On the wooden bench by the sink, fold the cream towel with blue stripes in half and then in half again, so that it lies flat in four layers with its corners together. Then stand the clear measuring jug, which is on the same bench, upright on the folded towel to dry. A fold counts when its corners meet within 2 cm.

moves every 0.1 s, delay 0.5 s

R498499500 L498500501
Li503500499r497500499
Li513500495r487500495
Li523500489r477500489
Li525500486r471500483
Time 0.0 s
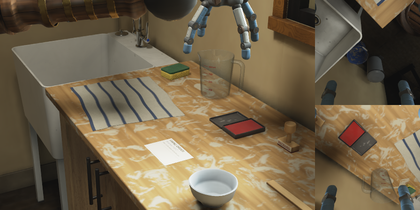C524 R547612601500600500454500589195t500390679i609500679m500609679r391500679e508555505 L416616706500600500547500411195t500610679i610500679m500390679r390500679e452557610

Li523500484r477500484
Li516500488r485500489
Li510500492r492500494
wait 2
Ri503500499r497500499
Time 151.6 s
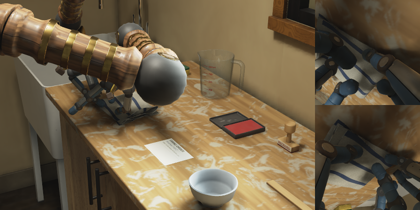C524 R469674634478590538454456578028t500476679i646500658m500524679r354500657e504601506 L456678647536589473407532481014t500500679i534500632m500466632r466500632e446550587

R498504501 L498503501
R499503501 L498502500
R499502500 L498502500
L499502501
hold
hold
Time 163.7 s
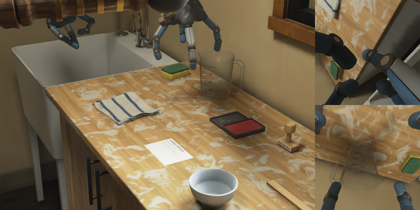C524 R528636655510599513488488599167t500406679i593500679m500592679r407500679e507561540 L426654725543571444410535474014t500500678i534500632m500466632r466500632e435550684

R520501514t500502499i501500499m500502499r499500499
R515502510t500503500i495500500m500495500r505500500
R511501507t500498500i505500500m500505500r496500500
R506500503500500499500r497500500
Rt500499500i504500500m500504500
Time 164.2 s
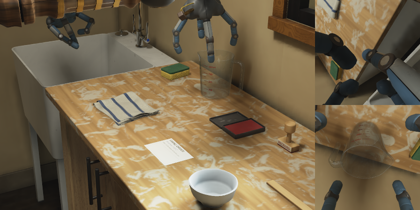C524 R543636669511599512490489599162t500408679i589500679m500589679r410500679e502563558 L426654724543571444410535474014t500500678i534500632m500466632r466500632e435550684

hold
hold
hold
hold
R499498497
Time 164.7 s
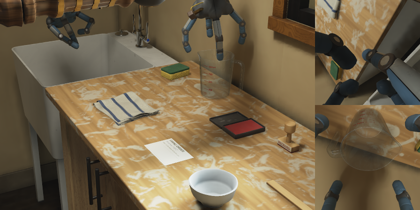C524 R550637674511599512490489599160t500410679i589500679m500589679r411500679e497565570 L426654724543571444410535474014t500500678i534500632m500466632r466500632e435550683

hold
hold
hold
R502518501500501500500
R506537505501502500500e489522522
R505544506501502500500e488524525
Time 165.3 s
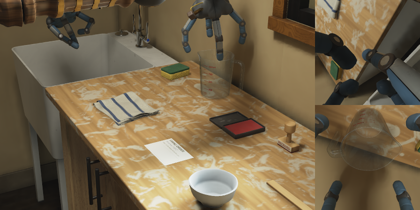C524 R550637674512599512490489599160t500410679i590500679m500590679r410500679e497565569 L426654724543571444410535474014t500500678i534500632m500466632r466500632e435550684

R504539503e488522521
R501531500 L499499498
R500520499
R499511497
R499502498
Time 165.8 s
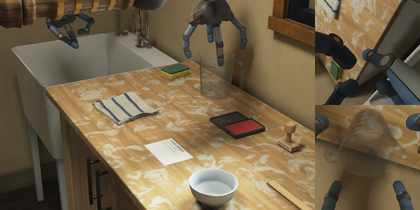C524 R551645675512599513492488599160t500410679i590500679m500590679r410500679e495569572 L425654724543571444410535474014t500500678i534500632m500466632r466500632e435550684

hold
hold
Rt500505500i498500500m500498500r502500500
Rt500510500i493500500m500492500r508500500
Rt500513500i489500500m500489500r511500500
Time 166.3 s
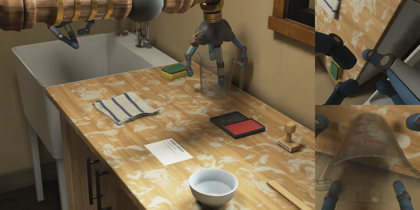C524 R553660677512599513493488599160t500410679i590500679m500590679r410500679e492577577 L425654724543571444410535474014t500500678i534500632m500466632r466500632e435550683

Rt500509500i489500500m500489500r511500500
Ri489500500m500489500r512500500
Rt500502500i489500500m500489500r512500500
Rt500503500i489500500m500488500r512500500
Rt500506500i488500500m500488500r512500500
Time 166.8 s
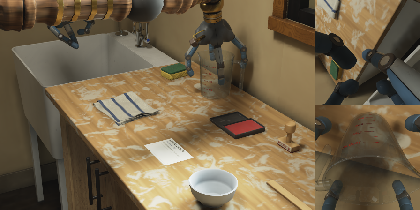C524 R553660677512598513493488599150t500417679i587500679m500586679r414500679e492577577 L425654724543571444410535474014t500500678i534500632m500466632r466500632e435550683

Rt500508500i488500500m500489500r510500500
Rt500511500i495500500m500495500r505500500
Rt500511500i502500500m500501500r500500499
Rt500500499i496501499m500496499r505500499
Rt500501499i489501498m500489498r511500498
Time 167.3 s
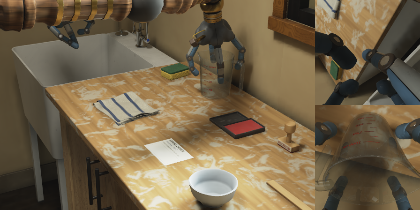C524 R553660677512598513493488599125t500425679i570500679m500569679r432500679e492577577 L425654724543571444410535474014t500500678i534500632m500466632r466500632e435550683

Rt500505498i481501496m500481496r518500497
Rt500509498i479501496m500480496r520501496
hold
Rt500508499m500483497
hold
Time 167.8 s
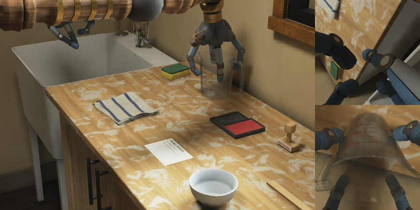C524 R553660677512598513493488599110t500435679i566499679m500565679r437500679e492577577 L425654724543571444410535474014t500500678i534500632m500466632r466500632e435550683

hold
hold
hold
R498498497
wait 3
R498490498
R496480497
R488470494
R478467491
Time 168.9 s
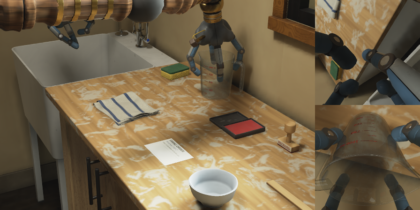C524 R553660677512598513493488599106t500436678i565498679m500562678r438498678e492577576 L425654724543571444410535474014t500500678i534500632m500466632r466500632e435550683

R468477486e513486474
R460489484e512490471
R454496482e511495473
R450498481499500501500e509496474
R448499480e507497476
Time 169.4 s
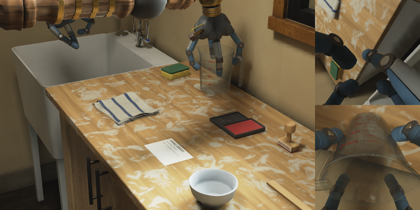C524 R551653676512598513493488599106t500436678i565498679m500562678r438498678e495573572 L426654725543571444410535474014t500500678i534500632m500466632r466500632e435550683

R447499480e506499479
R446499480e504498482
R446499480e503498486
R447499480e503501488
R447499480e501500490
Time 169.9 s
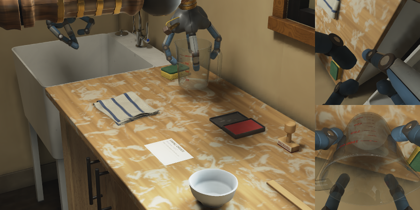C524 R529647667513598513493488599106t500436678i565498679m500561678r438498678e504567554 L425654724543571444410535474014t500500678i534500632m500466632r466500632e435550683

R447500480e501500494
R448501480e501502495
R459504485e500501500
R472516489
R486515494
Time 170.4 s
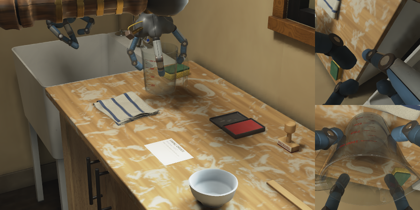C524 R501646655513598513493488599106t500436678i565498679m500561678r438498678e507564543 L425654724543571444410535474014t500500678i534500632m500466632r466500632e435550684

hold
R498500499
hold
hold
Ri480503497m501483497r519503496
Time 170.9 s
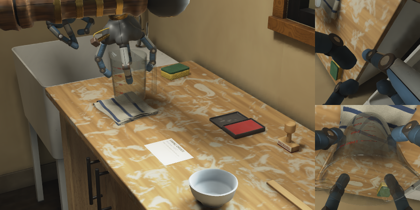C524 R479650645513598513493488599106t500435678i565498679m500561678r438498678e507565540 L425654724543571444410535474014t500500678i534500632m500466632r466500632e435551683

R500499498
R501500499
hold
hold
R499500499
R499507499
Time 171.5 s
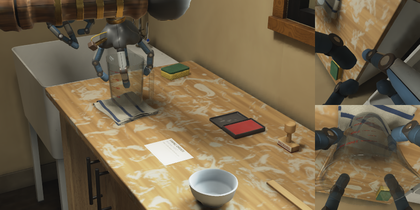C524 R477652645512598512493489599106t500436678i565498679m500561678r438498678e507566541 L425654724543571444410535474014t500500678i534500632m500466632r466500632e435550683

R500515498
R500515498
R500511498
R499505499
hold
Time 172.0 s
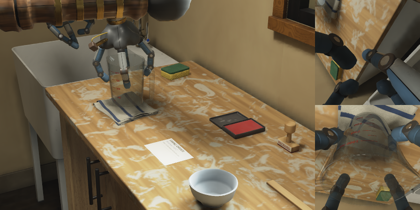C524 R478653645512598512493489599106t500436678i565499679m500562678r438499678e507567541 L425654724543571444410535474014t500500678i534500632m500466632r466500632e435550683

hold
hold
Rt500504500i490502499m500491499r510501499
Rt500501500i499500500m500499500r501500500
Rt500499500i501500500m500501500r499500500
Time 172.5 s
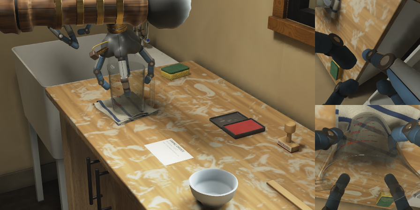C524 R478659645512599512493489599106t500436678i565499679m500562678r438499678e507571541 L426654724543571444410535474014t500500678i534500632m500466632r466500632e435550683

Rt500498500i502500500m500501500r499500500
Rt500498500i502500500m500502500r498500500
Rt500497500i502500500m500502500r498500500
Rt500492500i508501500m500511500r489501500
Rt500487500i513501500m500515500r485501500
Rt500483500i517501500m500519500r481501500
Rt500485500i516501500m500517500r484501500
Ri510501500m500511500
hold
Rr498500500
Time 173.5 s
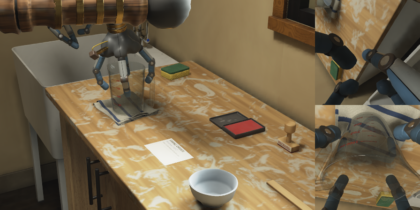C524 R478659645512599512493489599116t500431679i569499679m500566679r433499679e507571541 L425654724543571444410535474014t500500678i534500632m500466632r466500632e435550683

hold
hold
hold
R499492498e500496500
R499480498e501487498
R500466499e501482497
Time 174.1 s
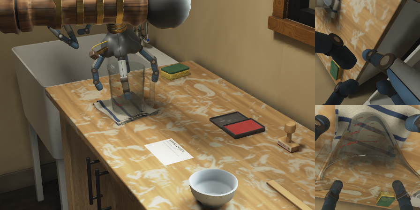C524 R478659645512598512493489599157t500412679i588500679m500588679r412500679e507571541 L425654724543571444410535474014t500500678i534500632m500466632r466500632e435550683

R499455499e500476498
R500447498e500472495
R501446496500500500500e499474494
R510451489e500476485
R522462478e501482473
R532473469e502490462
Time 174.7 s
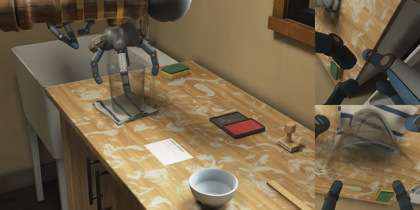C524 R478653645512598512493488599157t500411679i588500679m500588679r412500679e507566540 L425654724543571444410535475014t500500678i534500632m500466632r466500632e435550684

R537481464e501495458
R539484462e499496459
R538485463e498498460
R537485463e497499462
R538486464e495497463
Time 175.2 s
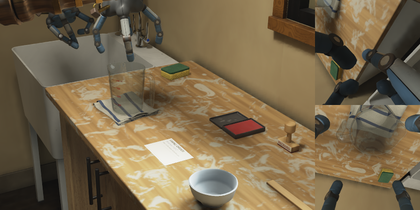C524 R483625641513598513493488599157t500411679i588500679m500588679r412500679e508551533 L425654725543571444410535474014t500500678i534500632m500466632r466500632e435550684

R529489472
R513494486
hold
hold
R498500501500500500500
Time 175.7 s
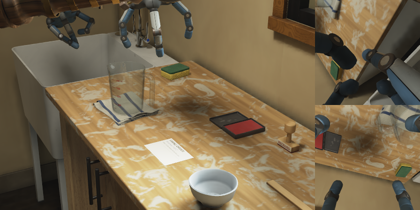C524 R505615622512598513493488599157t500411679i588500679m500588679r412500679e508548509 L426654724543571444410535474014t500500678i534500632m500466632r466500632e435550684

Lt500505503i501500505m500499505r499500505
Lt500532511i512500525m500488525r488500525
R499499498 Lt500571511i540500544m500460544r460500544
Lt500586502i560500541m500440541r440500541
Lt500578490i558500523m500441523r441500523
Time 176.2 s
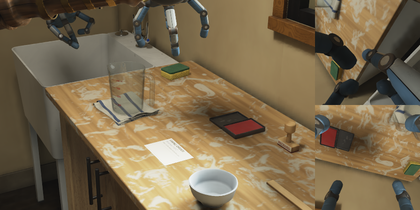C524 R513613615512598513493488599157t500411679i588500679m500588679r412500679e507548502 L426654724543571444410535475014t500500678i534500632m500466632r466500632e435550683

Li536500505
Li521500499m500479499r479500499
Lt500507497
Lt500503499i506500499
hold
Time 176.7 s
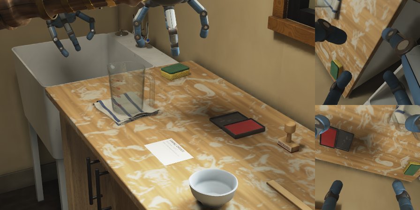C524 R513613615512598513493488599157t500411679i588500679m500588679r412500679e507548502 L426654724543571444410535475111t500563691i568500675m500433674r432500674e435550683

Lt500500499
Lt500499500
hold
hold
hold
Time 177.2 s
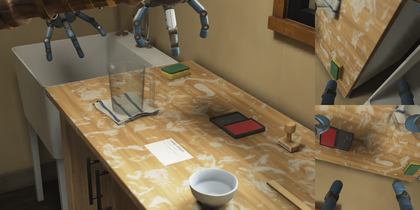C524 R513613615512598513493488599157t500411679i588500679m500588679r412500679e507548502 L426654724543571444410535474195t500610679i610500679m500390679r390500679e435550683

hold
hold
hold
hold
hold
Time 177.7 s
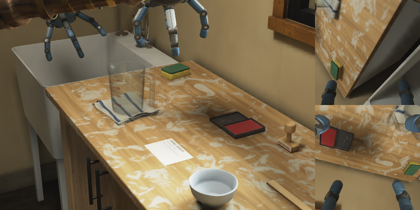C524 R513613615512598513493488599157t500411679i588500679m500588679r412500679e507548502 L426654724543571444410535474195t500610679i610500679m500390679r390500679e435550683

hold
hold
hold
hold
hold
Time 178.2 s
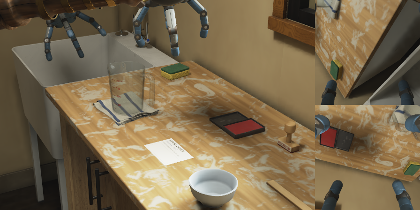C524 R513613615512598513493488599157t500411679i588500679m500588679r412500679e507548502 L426654724543571444410535474195t500610679i610500679m500390679r390500679e435550683

done
